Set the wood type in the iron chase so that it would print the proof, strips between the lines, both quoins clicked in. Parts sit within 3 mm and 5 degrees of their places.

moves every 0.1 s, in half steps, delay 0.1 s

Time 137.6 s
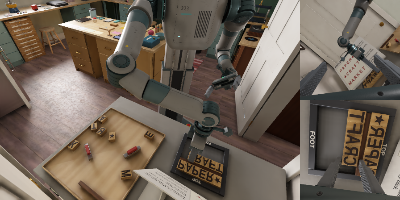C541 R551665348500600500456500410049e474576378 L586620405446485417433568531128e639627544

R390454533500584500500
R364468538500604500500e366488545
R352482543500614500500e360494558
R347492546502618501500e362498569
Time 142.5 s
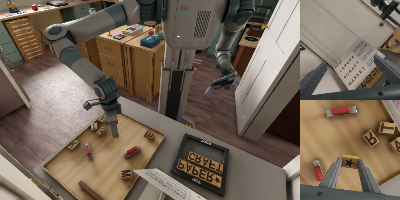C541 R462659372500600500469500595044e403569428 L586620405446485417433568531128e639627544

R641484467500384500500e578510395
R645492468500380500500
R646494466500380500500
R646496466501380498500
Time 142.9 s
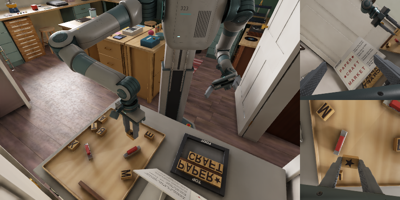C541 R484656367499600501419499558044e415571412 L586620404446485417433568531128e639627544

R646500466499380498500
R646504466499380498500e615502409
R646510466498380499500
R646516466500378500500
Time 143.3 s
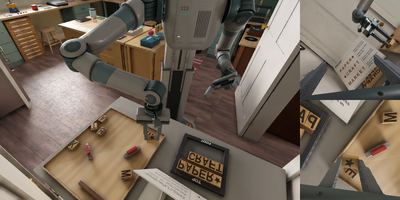C541 R508656361500600501400500493044e433573396 L586620404446485417433568531128e639627544

R643520468500380500500
R637522468501384498500
R619520472499400498500
R594518480499420498500
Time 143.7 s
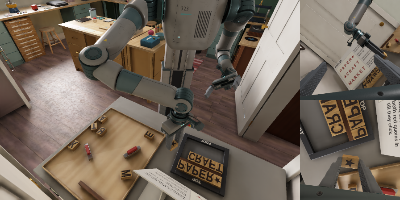C541 R531659355499600501427500432044e454573384 L586620404446485417433568531128e639627544

R563510488498446499500
R533506494
hold
hold
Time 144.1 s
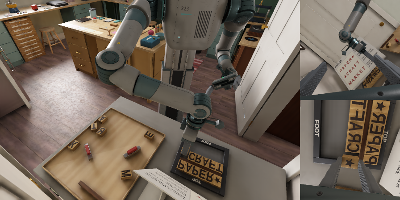C541 R544662352499600500456500410044e467574380 L586620405446485417433568531128e639627544

R499498502
hold
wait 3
R497498503
hold
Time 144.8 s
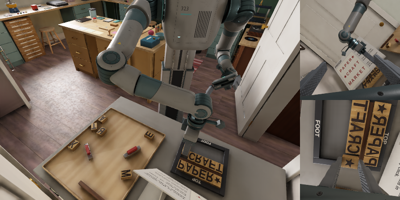C541 R545662352499600500457500410044e467574380 L586620405446485417433568531128e639627544

hold
hold
hold
R498512499501498498500
R499522498
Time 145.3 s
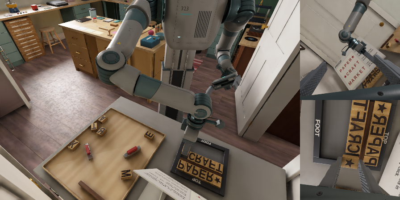C541 R544662352499600500457500410044e467574380 L586620405446485417433568531128e639627544

R501524498
R505514497
R507504498
hold
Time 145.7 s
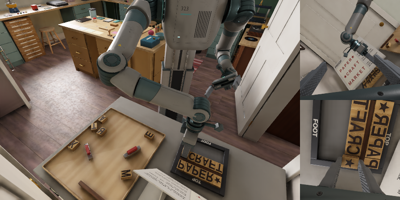C541 R545665352500600501458501409044e467576380 L586620404446485417433568531128e639627544

R502506501
R500512500
R499518502
R498518501
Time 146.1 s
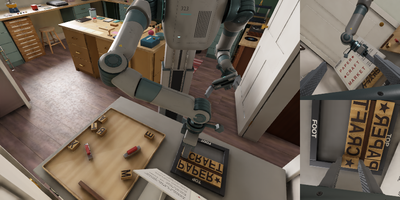C541 R545667351500600500458500409044e468577380 L586620405446485417433568531128e639627544

R496514499
R493510496
R493504496
hold
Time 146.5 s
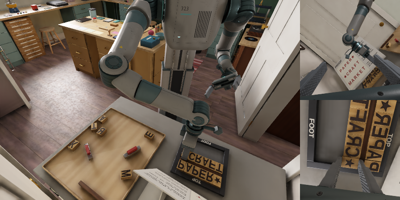C541 R544669351500600500458500409044e468578381 L586620404446485417433568531128e639627544

hold
hold
R498498501500500500510
R499498502500500500505
hold
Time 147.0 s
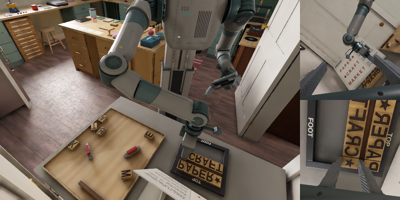C541 R544669351500600500458500409049e468578381 L586620405446485417433568531128e639627544

R498498499
hold
hold
R499494502
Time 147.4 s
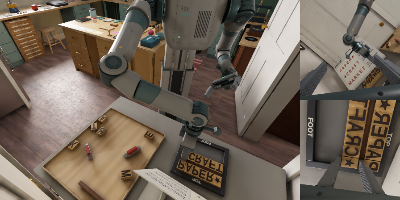C541 R544669351500600501458501409049e468578381 L586620404446485417433568531128e639627544

R499488502
R499480502
R499472502
R492462498
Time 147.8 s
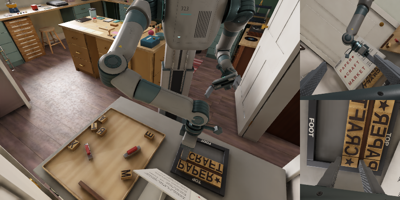C541 R544668351500600500458500409049e468578381 L586620405446485417433568531128e639627544

R477452492
R451446483500502500500
R420450474e437458510
R392460469500504500500
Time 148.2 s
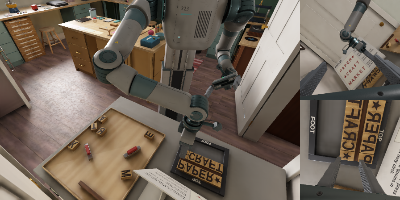C541 R539660349500600500457500409049e464573380 L586620405446485417433568531128e639627544

R376474469500504500500
R366486475500504500500
R363494478500504500500
R363496480500504500500
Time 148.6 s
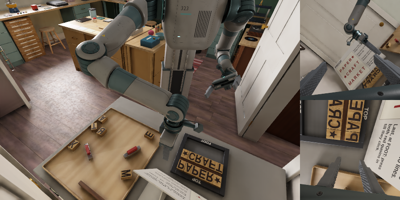C541 R520656343500600500456500410049e450568384 L586620405446485417433568531128e639627544

R363498480500504500500
R364498476499504502500
R363498470499504502500
R368500461499506502500
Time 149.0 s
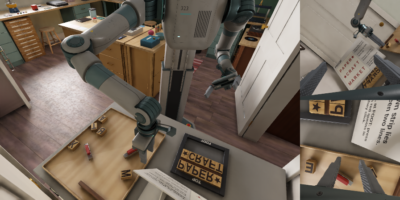C541 R497656339500600500454500411049e436566392 L586620405446485417433568531128e639627544

R369504448e464492526
R374512435500504500500e485496510
R377520417500504500500
R388526406
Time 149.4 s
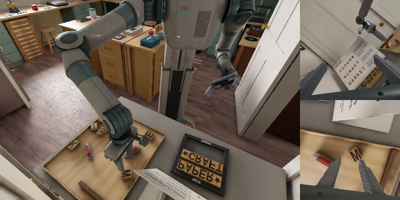C541 R476658330501600501452501413049e429565397 L586620405446485417433568531128e639627544

R407526401498504501500
R423524401498504501500
R437520409
R453516419
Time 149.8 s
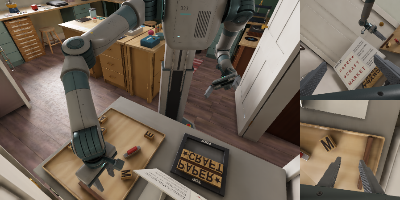C541 R460662314501600501449502414049e436568392 L586620404446485417433568531128e639627544

R471510445
R487504470
hold
hold
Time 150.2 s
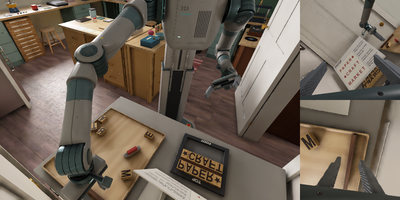C541 R455664305501600501449501414049e449571386 L586620404446485417433568531128e639627544

hold
hold
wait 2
R504496501
hold
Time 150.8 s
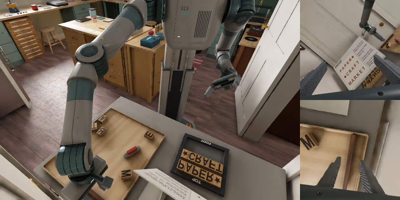C541 R455664304500600500449500414049e449571386 L586620404446485417433568531128e639627544

hold
hold
R501508504500502500481
R500520508499504502500
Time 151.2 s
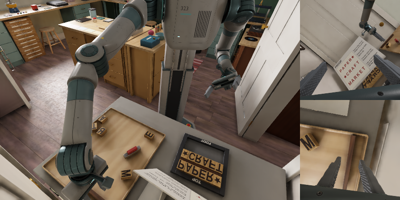C541 R455664304500600500449500414049e450571386 L586620405446485417433568531128e639627544

R500532508
R500536506
R501526504
R501514502
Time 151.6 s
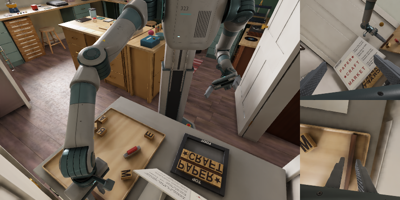C541 R455669305500600500448500415030e451574386 L586620405446485417433568531128e639627544

hold
hold
hold
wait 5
R499496502500500500478
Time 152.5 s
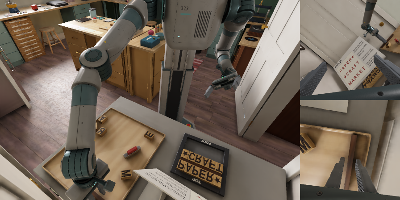C541 R455671305500600500448500415030e452575385 L586620405446485417433568531128e639627544

hold
hold
hold
R501488504
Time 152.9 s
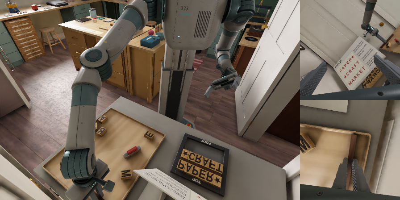C541 R455671305500600500448500415013e452575385 L586620404446485417433568531128e639627544

R501470504
R506452516
R515440537
R528438565500498500500
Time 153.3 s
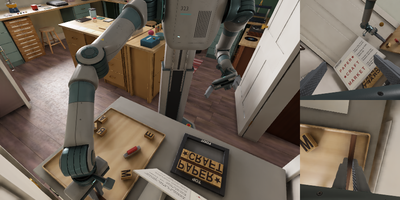C541 R455666306499600500448499415013e449573386 L586620404446485417433568531128e639627544

R542446592
R555456612501498498500
R571470622
R588480627502498499500
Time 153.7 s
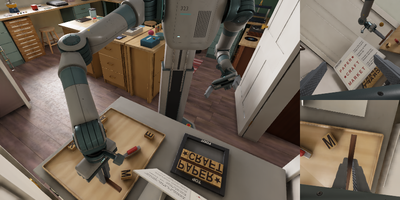C541 R462658320499600499448498414013e433566394 L586620405446485417433568531128e639627544

R601490618502496499500
R610494606e490496508
R616498587502496499500
R620498569
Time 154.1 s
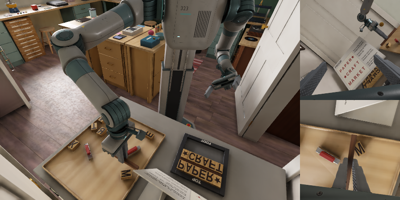C541 R477657338499600499450498413013e425564400 L586620405446485417433568531128e639627544

R625498552502496499500
R626498540
R630498526
R630498518500496500500
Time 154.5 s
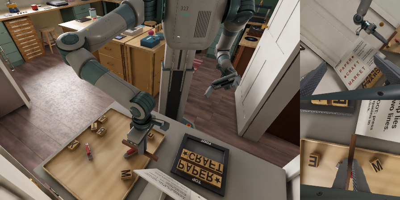C541 R497657347499600500451500413013e430565396 L586620404446485417433568531128e639627544

R632498508e589510445
R634498503500496500500
R635498499
R636498495501496498500
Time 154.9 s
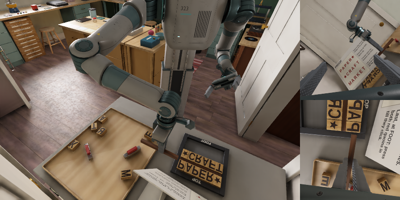C541 R519657348499600500453500412013e444568387 L586620404446485417433568531128e639627544

R636502495
R635506497498496499500
R634512501498496499500
R631516506
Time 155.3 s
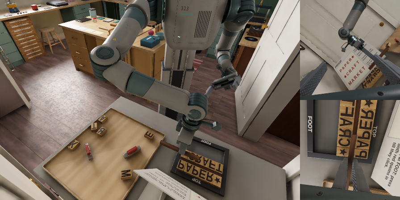C541 R541658347500600500455500411013e463570380 L586620404446485417433568531128e639627544

R627522513498496499500
R619524519
R598520522
R573514520
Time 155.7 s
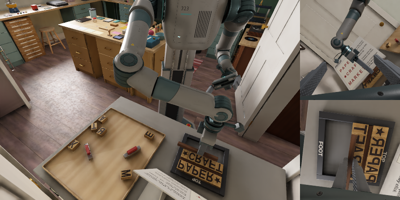C541 R562661349499600500457500410013e482574377 L586620404446485417433567531128e639627544

R544508514
R522504510501498498500
hold
hold
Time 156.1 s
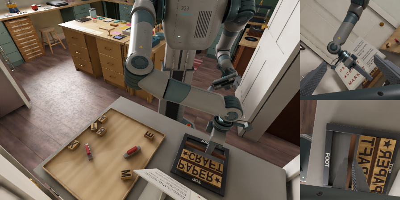C541 R569663351500600500457500410013e491576377 L586620405446485417433567531128e639627544

hold
hold
hold
R498498501
R496498501
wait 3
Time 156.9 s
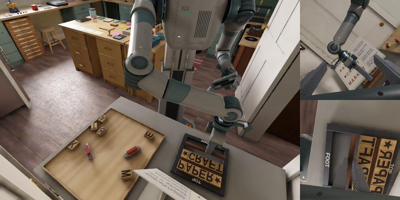C541 R569663351500600500457500410013e490577377 L586620405446485417433568531128e639627544

R497512503501500504500
R497526503502500509500
R499532504504500509500
R499528502502500509500
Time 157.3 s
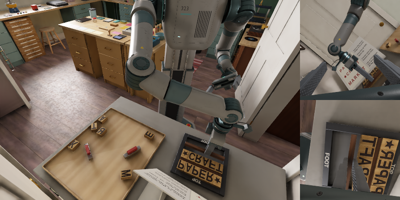C541 R569666351497600501457500410013e492577377 L586620405446485417433568531128e639627544

R502516501
R502508501
R502502501
R502500501
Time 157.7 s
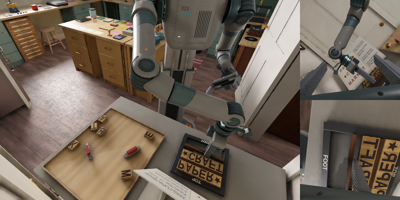C541 R569669351494600502457499410013e496579377 L586620405446485417433567531128e639627544

R500500500499500498500
R499502502497500495500
R499506502498500493500
R498508501498500491500
